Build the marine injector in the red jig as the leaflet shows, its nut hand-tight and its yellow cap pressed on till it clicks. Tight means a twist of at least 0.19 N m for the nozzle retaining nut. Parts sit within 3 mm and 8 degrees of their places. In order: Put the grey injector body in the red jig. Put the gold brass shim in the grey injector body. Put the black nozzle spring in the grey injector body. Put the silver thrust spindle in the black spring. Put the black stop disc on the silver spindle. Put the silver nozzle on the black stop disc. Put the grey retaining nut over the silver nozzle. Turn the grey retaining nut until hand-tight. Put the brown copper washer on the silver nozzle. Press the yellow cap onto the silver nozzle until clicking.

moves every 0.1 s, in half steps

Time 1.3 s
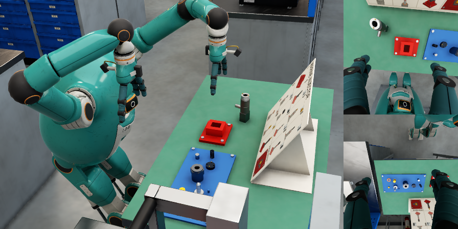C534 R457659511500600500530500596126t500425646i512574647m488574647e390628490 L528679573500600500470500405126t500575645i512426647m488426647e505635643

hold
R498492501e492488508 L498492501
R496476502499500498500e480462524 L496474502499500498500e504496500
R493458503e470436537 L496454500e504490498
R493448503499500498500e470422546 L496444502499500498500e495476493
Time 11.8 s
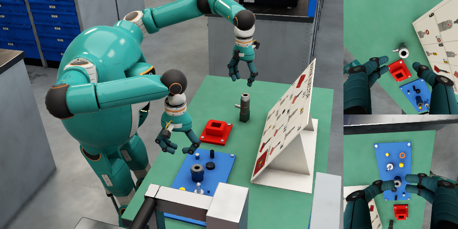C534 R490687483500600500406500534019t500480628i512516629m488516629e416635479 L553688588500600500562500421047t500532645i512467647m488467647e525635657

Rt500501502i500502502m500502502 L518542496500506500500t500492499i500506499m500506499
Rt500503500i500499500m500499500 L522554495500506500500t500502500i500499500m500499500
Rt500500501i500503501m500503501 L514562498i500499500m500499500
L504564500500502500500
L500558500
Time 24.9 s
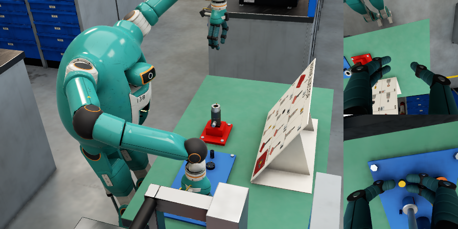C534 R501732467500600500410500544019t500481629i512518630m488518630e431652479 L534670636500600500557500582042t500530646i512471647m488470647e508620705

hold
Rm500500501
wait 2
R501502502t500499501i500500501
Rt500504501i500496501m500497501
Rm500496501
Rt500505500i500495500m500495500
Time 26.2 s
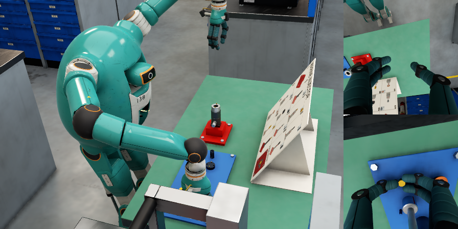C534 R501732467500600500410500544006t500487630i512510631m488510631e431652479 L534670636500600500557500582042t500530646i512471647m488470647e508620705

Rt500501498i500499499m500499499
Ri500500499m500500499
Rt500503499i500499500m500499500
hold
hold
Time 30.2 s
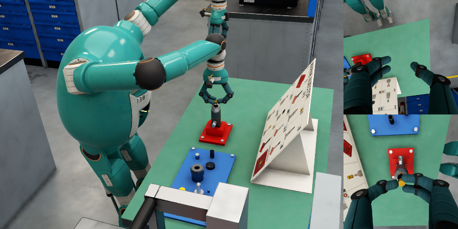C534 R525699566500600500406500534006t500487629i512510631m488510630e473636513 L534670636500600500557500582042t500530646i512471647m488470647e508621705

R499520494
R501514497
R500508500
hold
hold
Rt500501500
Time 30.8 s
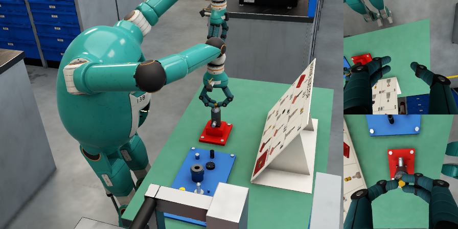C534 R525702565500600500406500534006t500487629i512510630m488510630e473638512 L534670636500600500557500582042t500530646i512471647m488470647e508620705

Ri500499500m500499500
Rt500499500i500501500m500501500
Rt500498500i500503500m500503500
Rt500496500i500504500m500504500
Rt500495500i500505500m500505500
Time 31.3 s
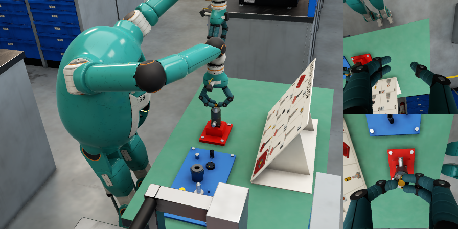C534 R525702565500600500406500534009t500485629i512512630m488512630e473638512 L534670636500600500557500582042t500530646i512471647m488470647e509621705

hold
Rt500497500m500504500
Rm500502500
hold
hold
Rt500501500
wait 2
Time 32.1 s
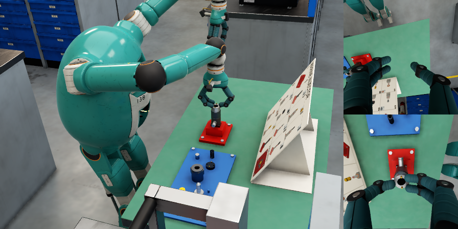C534 R525702565500600500406500534017t500481629i512515630m488516630e473638512 L534670636500600500557500582042t500530646i512471647m488470647e508621705

R500490500t500499500i500503500m500501500e497486503
R498480496m500501501e495482502
R497476479
R493482459500504500500m500501501
R487498431500514500500
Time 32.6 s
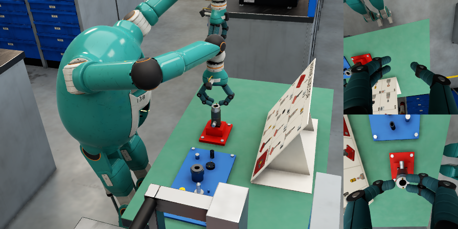C534 R524697560500600500406500535020t500481629i512518630m488517631e470635510 L534670636500600500557500582042t500530646i512471647m488470647e508620705

R485516411500520500500
R484538404500526500500
R484554409500530500500
R486562423500524500500
R491560440500516500500
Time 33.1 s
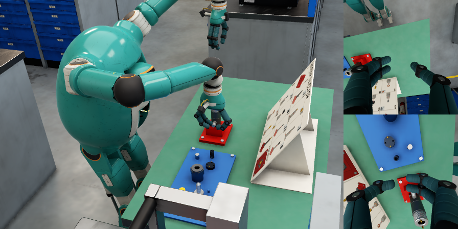C534 R520708536500600500417500556020t500481629i512518630m488517631e458640495 L534670636500600500557500582042t500530646i512471647m488470647e508620705

R492552458498510501500
R494542472
R498528486
R499516492500500500500
R498506496
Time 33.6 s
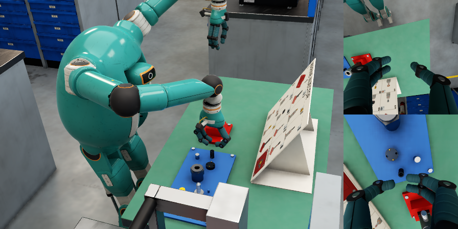C534 R518718529500600500420500560020t500481629i512518630m488517631e456645492 L534670636500600500557500582042t500530646i512471647m488470647e508620705

hold
hold
hold
hold
R501512497
R500524496
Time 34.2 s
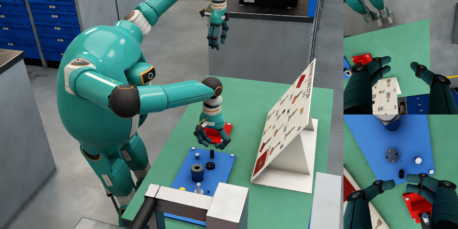C534 R518720529500600500420500560020t500481629i512518630m488517631e456646492 L534670636500600500557500582042t500530646i512471647m488470647e508620705

R498534496
R499538498
R500532500
R500520500
hold
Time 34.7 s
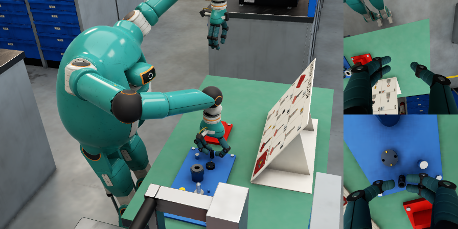C534 R518728528500600500420500560020t500481629i512518630m488517631e457650492 L534670636500600500557500582042t500530646i512471647m488470647e508620705

R500502500
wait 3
R499500498
Rt500505501i500496501m500496500
Rm500495500
Rt500505500i500495500
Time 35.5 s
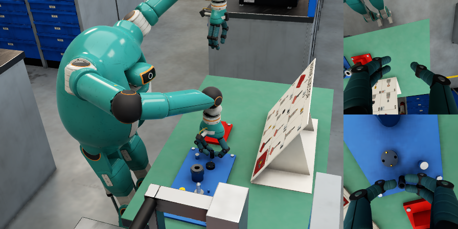C534 R518728528500600500420500560013t500484630i512515631m488514631e457650492 L534670636500600500557500582042t500530646i512471647m488470647e508620705

Rt500504500i500495500m500495500
Rt500503500i500494500m500495500
Rt500503500i500495500m500495500
Rt500499500i500495500m500500499
Rt500500499i500499499m500499499
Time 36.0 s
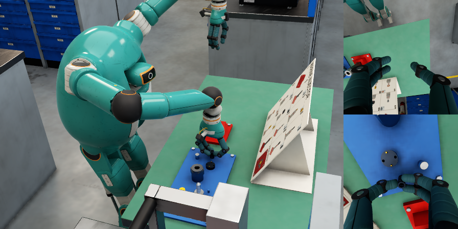C534 R518728528500600500420500560006t500486630i512509631m488510631e457650492 L534670636500600500557500582042t500530646i512471647m488470647e508620705

Rt500502498i500498498m500498498
hold
Ri500499499m500498499
hold
hold
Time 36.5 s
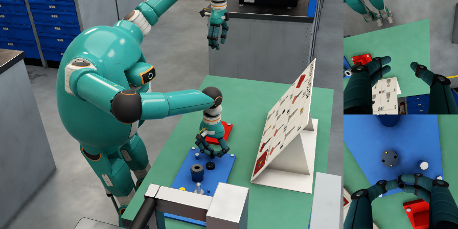C534 R518728528500600500420500560006t500487629i512509631m488510630e457650492 L534670636500600500557500582042t500530646i512471647m488470647e508620705

R500488500i500498499m500497499
R501470502e498478501
R503446507500498500500
R504426518500494500500
R507410541500486500500t500503499
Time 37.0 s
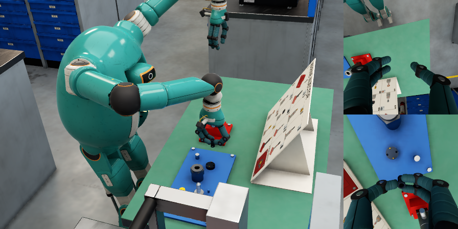C534 R519714531500600500418500557005t500487629i512509630m488509630e456644492 L534670636500600500557500582042t500530646i512471647m488470647e509621705

R510406563500480500500
R513414579500474500500
R515424588501474502500i500497499
R515436589499478503500
R516448585498482501500
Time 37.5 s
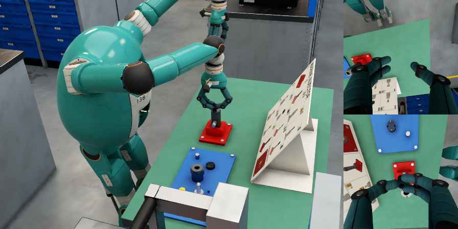C534 R523693554500600500407500537005t500487629i512509631m488509631e465634504 L534670636500600500557500582042t500530646i512471647m488470647e509621705

R512462571500490500500
R509474555502496499500e521480539
R506486534
R504494520
hold
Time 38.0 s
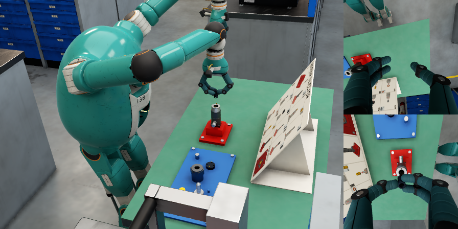C534 R525688565500600500406500534005t500487629i512509631m488509631e471630514 L534670636500600500557500582042t500530646i512471647m488470647e509621705

R501498502
hold
hold
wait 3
R498510501
R498520501500498500500
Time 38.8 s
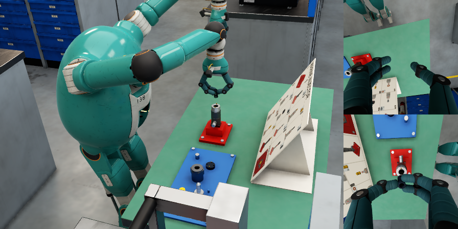C534 R525688565500600500406500534005t500487629i512509631m488509631e471630514 L534670636500600500557500582042t500530646i512471647m488470647e509621705

R498528501
R498532501
R498530501
R498524501500498500500
R500520500
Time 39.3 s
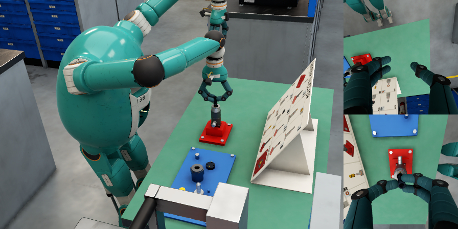C534 R524696565500600500405500532005t500487629i512509631m488509631e472634513 L534670636500600500557500582042t500530646i512471647m488470647e509621705

R500516500
R500516500
R500516500
R500514500
R500512500
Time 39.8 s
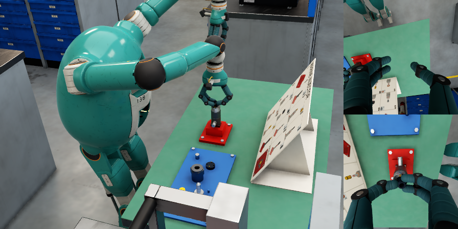C534 R524700565500600500405500532005t500487629i512509631m488509631e473636512 L534670636500600500557500582042t500530646i512471647m488470647e509621705

hold
hold
hold
Rt500501499i500499499m500499499
Rt500499500i500499500m500499500
Rt500498500i500502500m500502500
